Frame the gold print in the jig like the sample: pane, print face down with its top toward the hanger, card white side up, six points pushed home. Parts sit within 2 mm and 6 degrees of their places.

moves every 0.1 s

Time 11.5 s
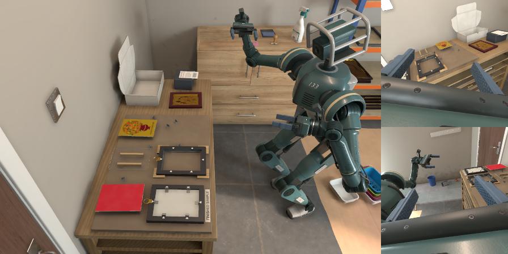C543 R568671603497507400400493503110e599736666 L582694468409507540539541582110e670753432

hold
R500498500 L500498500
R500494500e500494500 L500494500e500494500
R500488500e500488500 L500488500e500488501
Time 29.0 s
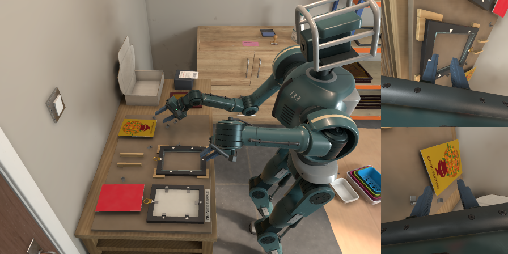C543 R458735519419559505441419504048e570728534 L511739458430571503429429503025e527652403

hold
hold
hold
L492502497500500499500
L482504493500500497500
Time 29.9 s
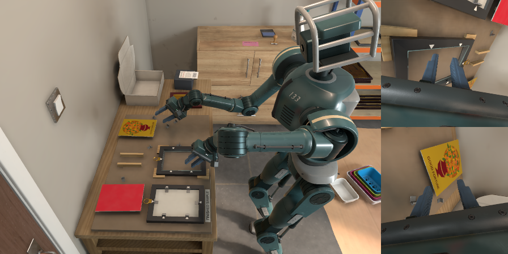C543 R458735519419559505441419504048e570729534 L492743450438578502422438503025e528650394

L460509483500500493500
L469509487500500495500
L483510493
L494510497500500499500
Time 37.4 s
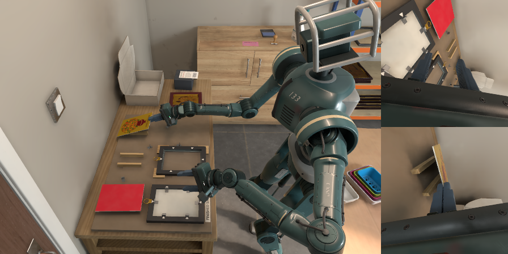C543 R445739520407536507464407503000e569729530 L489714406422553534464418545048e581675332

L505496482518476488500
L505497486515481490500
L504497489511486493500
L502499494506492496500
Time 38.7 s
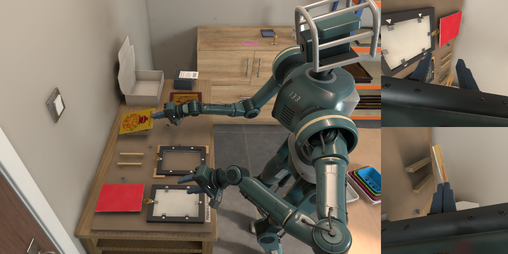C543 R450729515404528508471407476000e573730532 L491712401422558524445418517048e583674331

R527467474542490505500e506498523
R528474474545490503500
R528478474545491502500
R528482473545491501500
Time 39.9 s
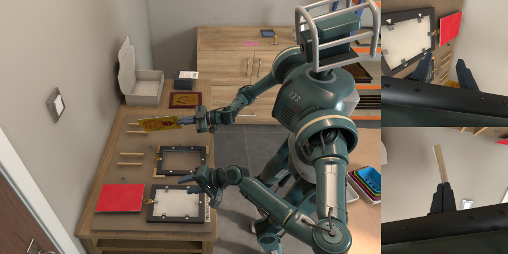C543 R484712484401516504503545411000e568723547 L491712401422558524445418517048e583674331

R529511473545491494500e486493493
R528515474545490492500e486494491
R528520475544490491500e486495487
R528527475541489489500e488497484
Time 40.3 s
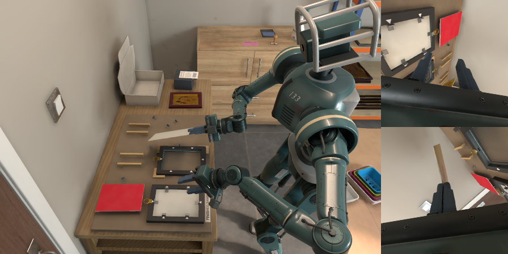C543 R496717473403524503520588456000e562720543 L491712401422558524445418517048e583674331

R527533476537489487500e490499482
R521529482526492489500
R513520488516495492500
R506511495
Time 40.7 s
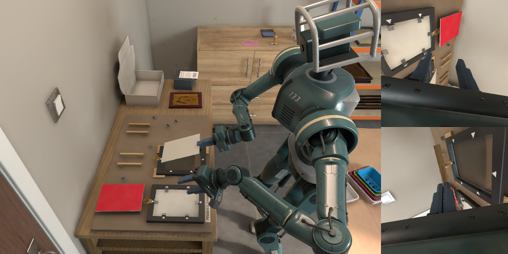C543 R505728465407537504536593496000e559720537 L491712401422558524445418517048e583674331

R502504498502499498500
hold
hold
R499502496497501501500 L499502501503500498500
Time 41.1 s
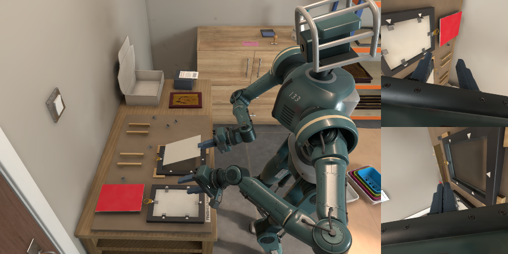C543 R506730464408538504538592498000e559720537 L491712401422558524445418517048e583674331

R498506493495501501500 L498505501506499496500
R498509494493502501500 L497508502511498494500
R498510498493502500500 L495511504516497492500
R499509500 L491512506526496489500
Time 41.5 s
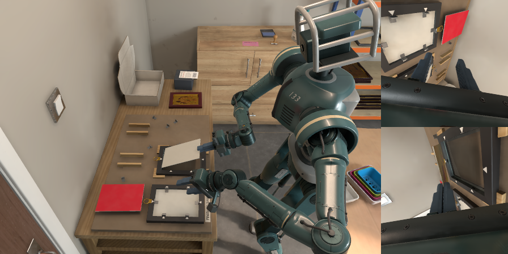C543 R505733462407538503537592490000e561722535 L490716402426560531438422504048e583675331

R499508500 L487511507535493486500
R500505501 L485507507540491487500
R500503502501500500500 L484503507541489489500e495506503
R500503502504499500500 L484500506540487490500
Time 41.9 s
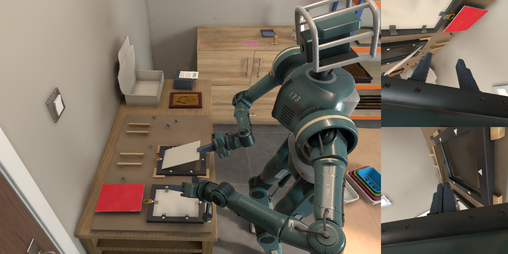C543 R505735463408538503537592489000e562723536 L484719405431550553428444458048e581677332

R500505501507498500514 L484499504540486491500
R500505501506497500500 L485500504540485492500
R499503501505498500500 L485501503539483492500e494514506
R496500500502499499500 L485502504539481492500e492517508
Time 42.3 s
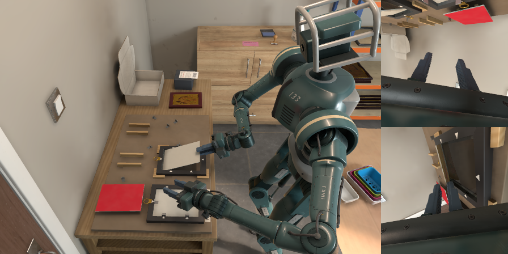C543 R505737463407538503538593498014e561722537 L477719406423526559437488423048e579683334

R492499499500499498500 L485503504538480492500e490519510
R492501500500500496500 L485507503537479490500
R494504501500500493506 L484507504536479489500
R498508500499500489500 L482508504535478488500
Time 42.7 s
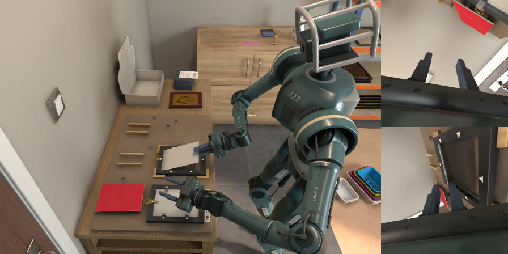C543 R502737463410543503543590498020e560721536 L471721408410510543464540416048e575691339

R501511500499500485500 L480510503534477486500e481519519
R503514499499500483500 L479512503533476484500e478516521
R504516499499500483504 L478513504532476482500e476515523
R504516500500500485500 L479516506530477480500e474513525
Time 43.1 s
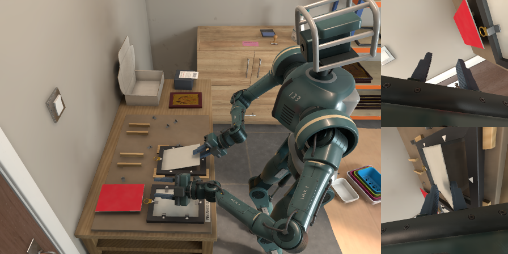C543 R503743463422562502562578497024e560721535 L462725410403517517503579439048e566699348

R503513500500500488500 L481517507529477478500
R504506500500500493500 L485518512529478475500
R506500500 L490517516527481475500
R509494500 L495513516521487480500
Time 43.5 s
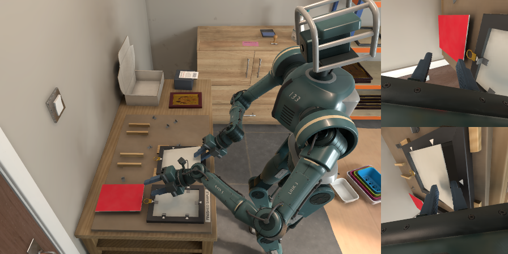C543 R504746463429571502571571497024e560722534 L455732414411546500545588482048e556702359

R511491500 L499508513514492486500
R514486500e498498500 L500504509508496492500e492497508
R516484499 L500502506505497495500
R511488499
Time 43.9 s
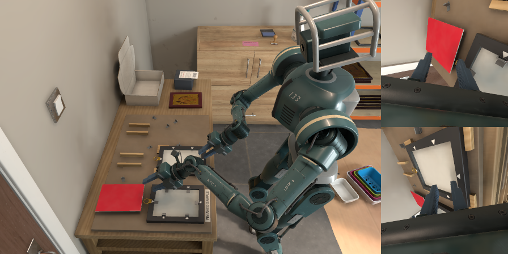C543 R510741463429571502571571497024e559721534 L455735418419558501558581499048e552702364

L500501501501500499500
hold
hold
R500496500500500500506 L495504499
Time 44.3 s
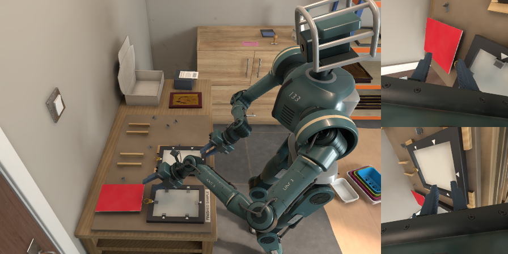C543 R511740463429571502571571497024e559721534 L455735419419559501559581500048e552702364

R500492501500499500500 L490511499
R498487506503497500500 L483520499
R496484515507494500500 L480524499500499500500
R493481531515488501500 L480522499
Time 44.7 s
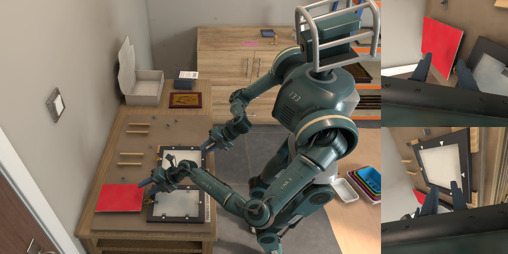C543 R510735465429571502571571503026e557719536 L449742418419559501559581500048e550704368

R490480546522482502500 L483516500
R488482552525479502500 L486510500
R488484550525480502500 L489507500e494498508
R489485548524481502500 L492504500e495497505
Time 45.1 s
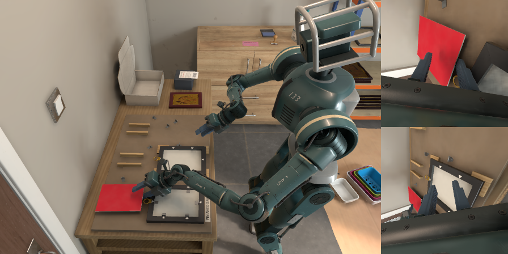C543 R506727485426567505562565545030e555707555 L442747418419559500559581500048e547705374

R490486546523481502500 L496500500500500501487
R490486545522481502500 L500497500500500502500
R490486545522482502500 L502495500500500504481
R489486546523482501500 L503491500500500507500e509509497
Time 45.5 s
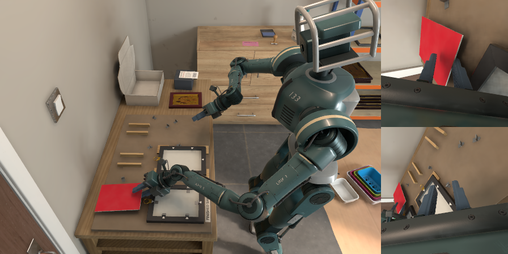C543 R501721504422563505543547577030e562692574 L442746418417556500556583500026e547705374

R489485547523481501500 L502488500500500510488e513515499
R489484550525479502500 L501485500500500512500e514517501
R489485550525479502500 L500485501500500512483e514518504
R491487541520483502500 L498486501500500511500e512515505
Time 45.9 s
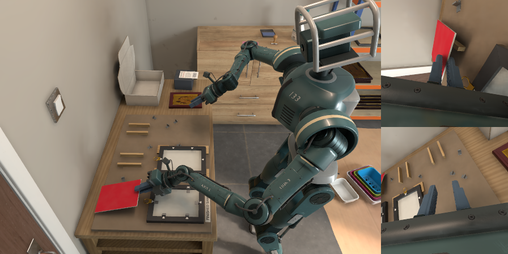C543 R497715524419559504516516597030e576678589 L442741418410543500543590500006e553711374

R493491529514488501500 L497489500500500509500e509512506
R496495517509493501500 L498494499500500506500e506509505
R497497509506496501500 L499496499e504507504
R499499504 L499498500500500501500
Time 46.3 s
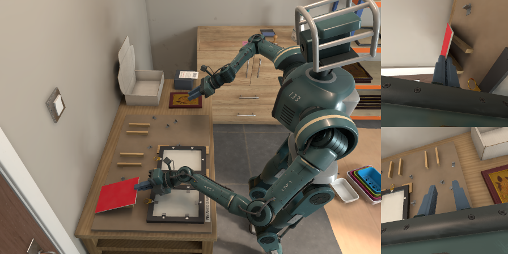C543 R494713533418557502504501600030e584673592 L441738418406535500535594500001e555716376

hold
R500500500 L500500500
hold
L501499500499500500500
L503493502496501502500e503503501
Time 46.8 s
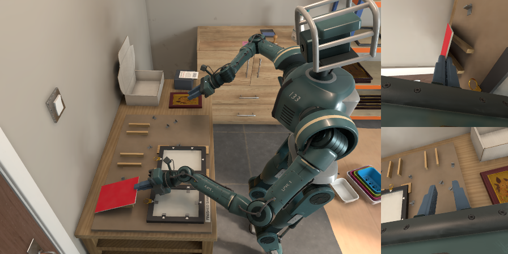C543 R494712533418557503503500600030e584673592 L441737418406534500534594499001e556716376

L508485506491503504500e506505500
L516473511481506506500e506502494
L522464516471508508500e503495487
L526462519463510509500e499489484
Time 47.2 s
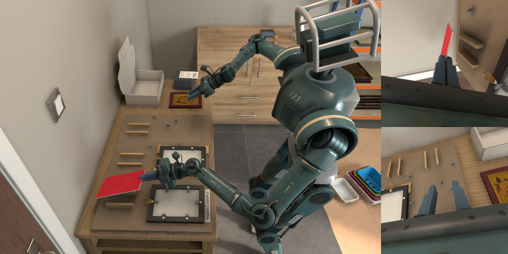C543 R494712533418557503503500600030e584673592 L449725423403525500524591467001e558716374

L528466521458510508500e496486484
L529473521456510506500e493485487
L530477521455509505500e492485490
L530482521455509504500e491485493
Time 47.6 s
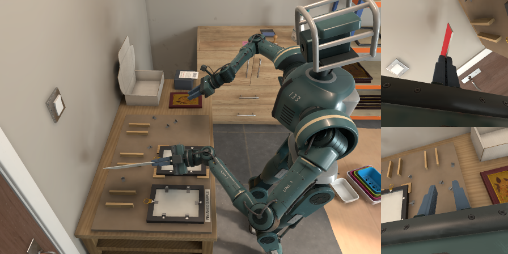C543 R494712533418557503503500600030e584673592 L461714432401516501508554417001e555710368

L530485522456508503500e489485496
L529489521459507502500e489487499
L527492520463506502500e490490502
L525496519466506501500e490492504
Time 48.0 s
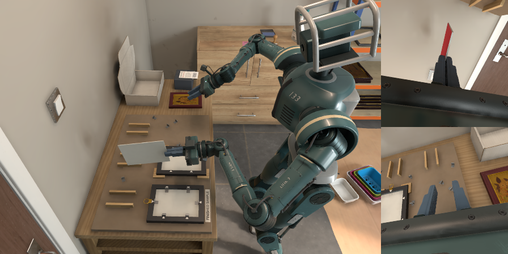C543 R494712533418557503503500600030e584673592 L473710440401514502498501400001e551705367

L524498518467506500500e490492506
L527501520463506499500e488491508
L530503521458507499500e486490512
L531507522455509498500e485490515
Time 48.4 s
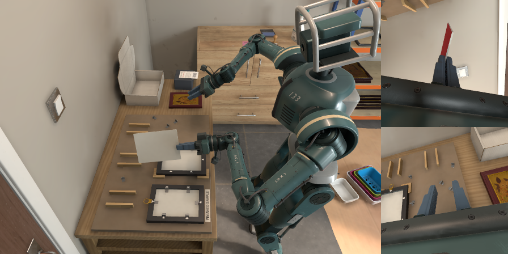C543 R494712533418557503503500600030e584673592 L485711448401516504488448415001e546701371

L530510522455509497500e484490517
L530515521455509496500e484491521
L530520521456510495500e485493525
L529527521458511492500e487496526
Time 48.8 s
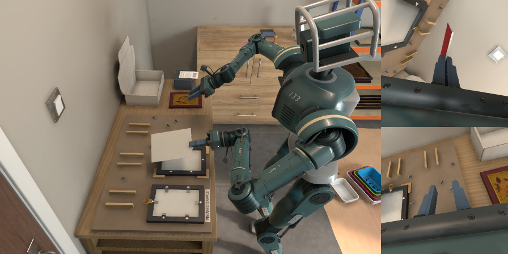C543 R494713533418557503503500600030e584673592 L497718457403525505475410465001e540698379

L528532520463511490500e490499527
L522529515473508491500e494501522
L514521509483505493500
L507511504492502496500
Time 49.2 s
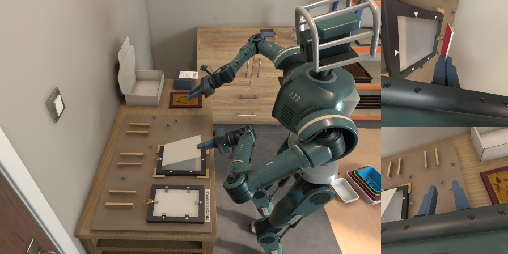C543 R494712533418557503503500600030e584673592 L505728463407538504462407501001e537698388

hold
hold
hold
L498504501503499500500
L496509503506498501500
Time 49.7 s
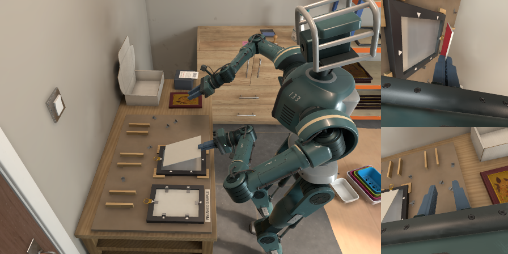C543 R494712533418557503503500600030e584673592 L506729463408538503462408500001e537698389

L496511503507497501500
L498511501507498500500
L499509500
L499507499
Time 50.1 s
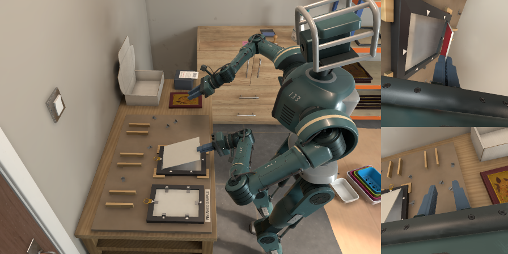C543 R494712533418557503503500600030e584673592 L504734464407537504462408491001e539702389

L500505499
L500503498499500500500
L500503498496501500500
L499503498494502500513
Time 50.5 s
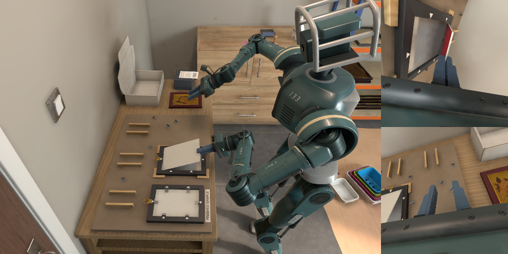C543 R494712533418557503503500600030e584673592 L504735463407538504462408493001e539702388

L499503500494503501500
L499502500495502500500
L497500501497501499500
L494498501499501498500
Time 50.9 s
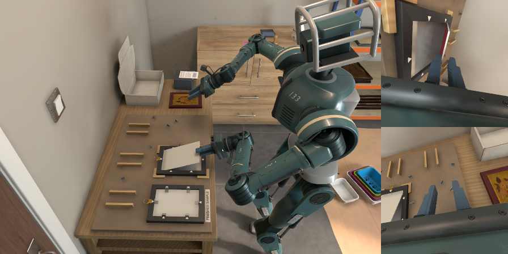C543 R494712533418557503503500600030e584673592 L504736463408538504462408501014e539701389

L494500501500501496500
L495503500500500493506
L498508500500500489500e498495498
L501511500500500485507
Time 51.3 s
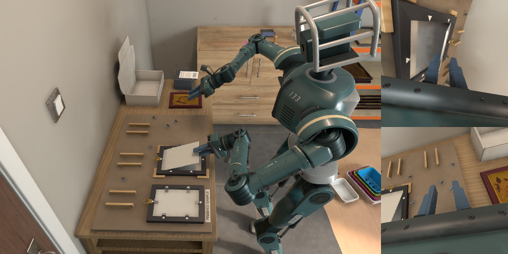C543 R494712533418557503503500600030e584673592 L502737463412547504453412501020e538699388

L503515500499500483500
L504517500499500483500
L503517500500500485500
L503515500500500488500
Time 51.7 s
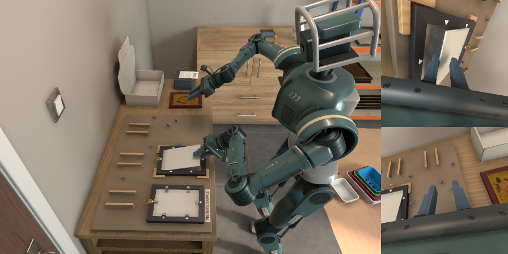C543 R494712533418557503503500600030e584673592 L503744463425566504434425502022e538699386

L505508499500500493500
L507500499500500497503
L509494500
L510490500
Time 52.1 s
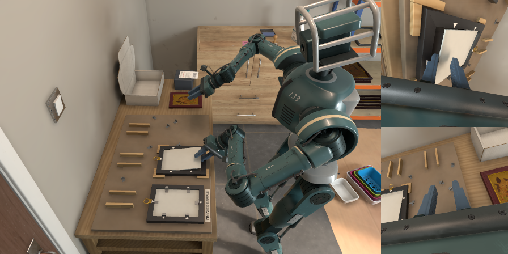C543 R494712533418557503503500600030e584673592 L506745463430571504429429502025e538699386

L513485500
L516483499
L512489500
L504496500
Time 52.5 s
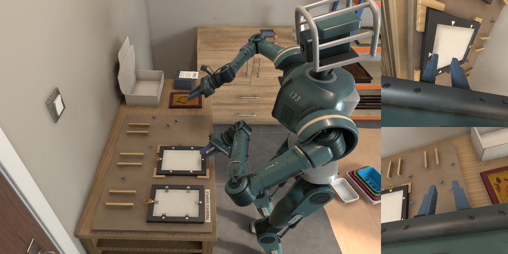C543 R494712533418557503503500600030e584673592 L511739463429571504429429502025e538699386

hold
hold
R496506501500505499514 L500492499499500500505
R490513502500511499500 L499483496497502500500e494488498
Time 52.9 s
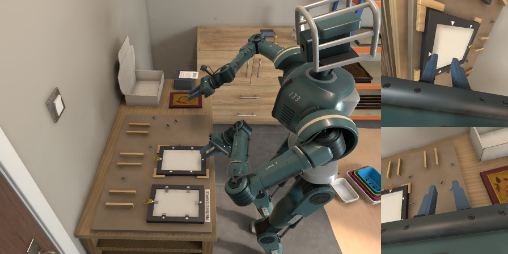C543 R494713533418558505506500600032e583674592 L511738462429571503429429503030e538698386

R484521502499518499500 L494479482490508501500e493477485
R481527503499524498500 L489480466482515503500e496469469
R480532502499526498500 L486482456477519504500e500463460
R481535502500526498500 L485483455476520504500
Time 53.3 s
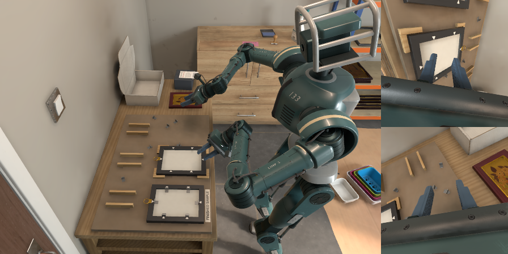C543 R487724534425560528536501593044e568683583 L507730451427568501435430530030e536687376

R481540503500527498500 L486486459478519503500
R482542502500527498500 L488488463480517502500
R486534501500521499500 L488487462480517503500
R491522501500514499500 L487486460478518503500
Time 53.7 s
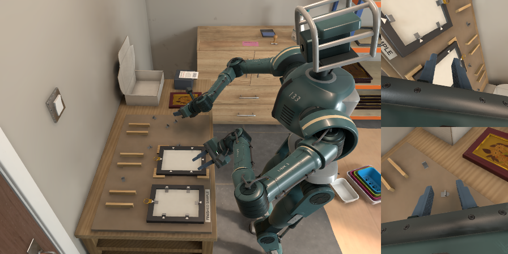C543 R479740535441562552566500575044e555694567 L502724434424565500451443565030e541674360

R496510501 L488486462479518503500
R499503500499502500500 L489488465480517503500
L488487463479517503500
L486486459478518504500e534480469
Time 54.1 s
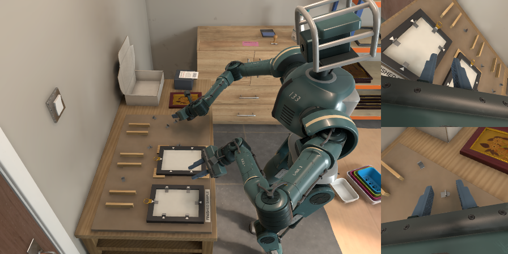C543 R479742535445562555571500571044e554695564 L497719419422562501473464589030e552665347

Re499498500 L485485456477520504500e540481470
L486486457476520504500
L489488466481516503500
L492491477487511502500
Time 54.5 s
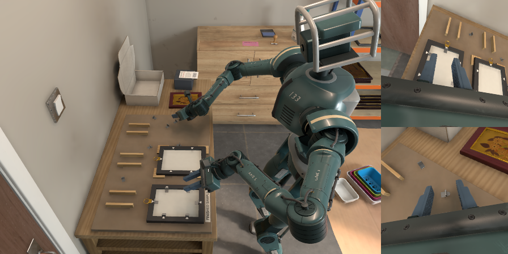C543 R479742535444562555571500571044e554695564 L491713402419558504499493600030e568659336

L496496488493505501500
hold
hold
L500500501500500500500
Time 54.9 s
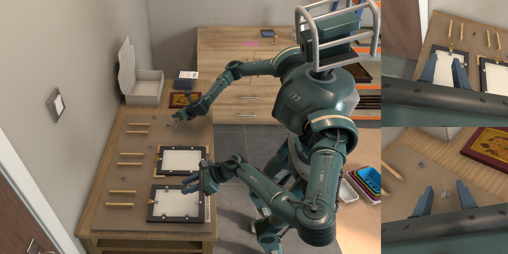C543 R478742535444562555571500571044e554695564 L490712399418558504504499600030e571659335

R500501500500500500470
R498506501
R495511502501501500500
R493517503
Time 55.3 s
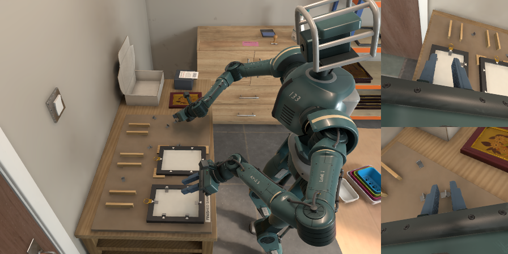C543 R477745536445562556571500570017e553696563 L490712399418558504504499600030e571659335

R493519503500501500500
R496517502500501500500
R499513501
R500507500
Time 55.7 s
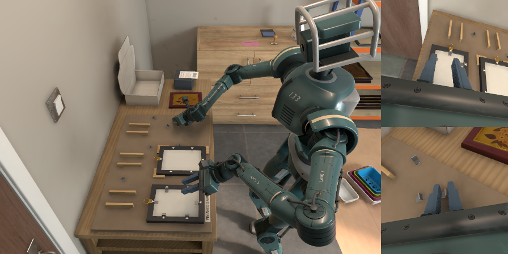C543 R476752537446562557572499569014e553698561 L490712399418558504504499600030e571659335

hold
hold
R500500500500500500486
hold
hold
